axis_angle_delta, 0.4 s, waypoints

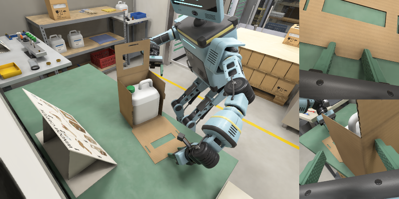R 481 169 1010, 31 90 -31, 95 -32 1, 90. L 502 569 816, 16 -64 -75, -97 -25 0, 49. Base. Camera 796 964 1503, -28 -73 -63, -94 32 4

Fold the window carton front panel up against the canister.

right position: 0.0 0.1 0.0
left position: 0.0 -0.1 0.7; rotation: -0.49 -0.28 0.83 0.1; gripper: 3.9
base: 0.0 0.0 0.0
